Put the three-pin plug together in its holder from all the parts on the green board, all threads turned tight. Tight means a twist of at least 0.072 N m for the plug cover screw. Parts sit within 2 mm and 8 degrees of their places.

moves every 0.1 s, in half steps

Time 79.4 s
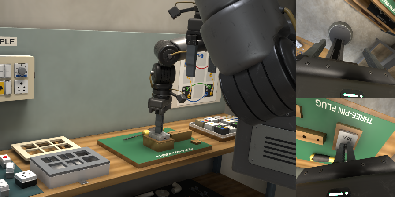C513 R518603569500600500451500413008e574511566 L535532472500600500557500582110e506441416

R500500500500626500500e500502500
R499500498500624500500e500498500
R499500498500624500500e500500500
R499500498500626500500e500498500
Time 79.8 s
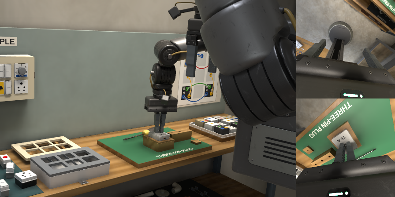C513 R518603569500600500402500481008e574511566 L535532472500600500557500582110e506441416

R500500500500626500500e500502500
R500500500500624500500e500500500
R499500498500624500500e500500500
R499500498500624500500e500498500
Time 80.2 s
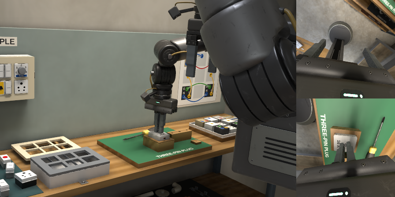C513 R518603569500600500422500562008e574511566 L535532472500600500557500582110e506441416

R499500498498624501500e500502500
R499500498498624501500e500500500
R499500498498626501500e504502502
R499500498500624500500e500500500
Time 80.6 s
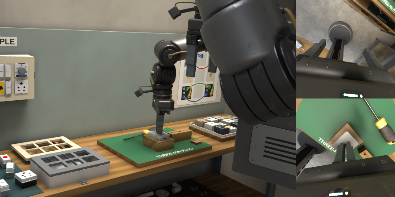C513 R518603569500600500497500600008e574511566 L535532472500600500557500582110e506441416

R499500498500624500500e500502500
R498500501500624500500
R498500501498626501500e500504500
R498500501498618501500
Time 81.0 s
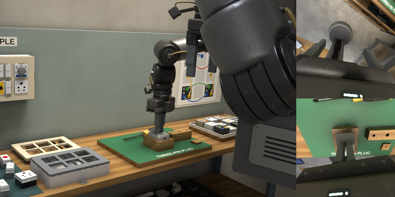C513 R518603569500600500573500568008e574512566 L535532472500600500557500582110e506440416

R498500501500578500500
hold
R498500501501506502500
hold
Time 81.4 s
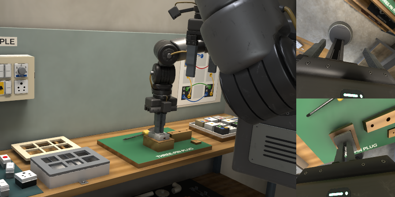C513 R518603569500600500588500548008e575513566 L535532472500600500557500582110e506440416

hold
R498500501500452500510e495486496
R498500501500402500507
R498500501500376500500
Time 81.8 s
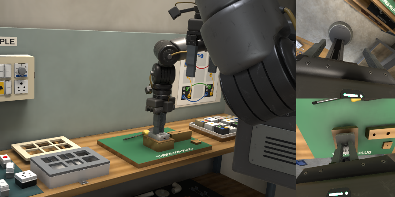C513 R518603569500600500560500580017e574511566 L535532472500600500557500582110e506441416

R500500500500374500500e498478497
R502500499500376500500
R503498500501374502500e491468491
R502498499501374502500e498484497
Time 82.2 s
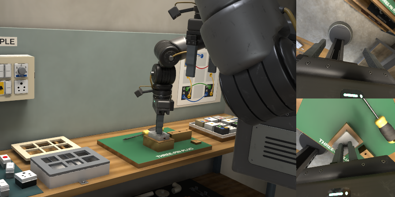C513 R518603569500600500478500598015e573506565 L535532472500600500557500582110e506441416

R500498500501374502500
R500500500500376500500e501506502
R498500501502376499500
R500500500502374499500e496500498
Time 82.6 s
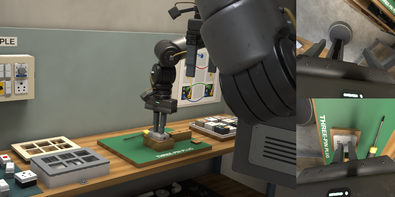C513 R518603569500600500412500547015e573506565 L535532472500600500557500582110e506441416

R499498498500376500500
R502500499500376500500e504502502
R500498500500374500500e504502502
R503502500500374500500
